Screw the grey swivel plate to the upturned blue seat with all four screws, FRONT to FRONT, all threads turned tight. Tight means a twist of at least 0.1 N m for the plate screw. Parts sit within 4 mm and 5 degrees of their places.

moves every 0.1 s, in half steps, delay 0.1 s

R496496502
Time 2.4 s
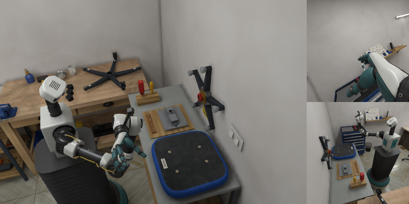C539 R468689393565531430444457429096t515488623i521606624m504606625r487607622l472604602e434763442

B499505505
B498517519
B496532536
B494545549
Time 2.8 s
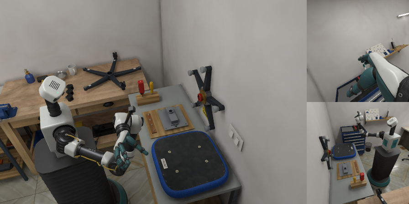C539 R471690400567532433447457427096t515488623i521606624m504606625r487607622l472604602e435763447

B492552556
B492551556
B493545550
B496532536
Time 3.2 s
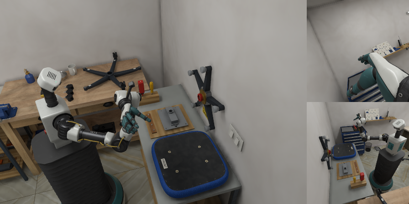C539 R474688446577530444459457420096t515488623i521606624m504606625r487607622l472604602e433763482

B498516518
hold
hold
hold
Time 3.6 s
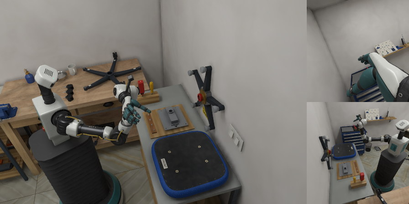C539 R475689456580531448463457418096t515488623i521606624m504606625r487607622l472604602e431763494

hold
hold
hold
hold
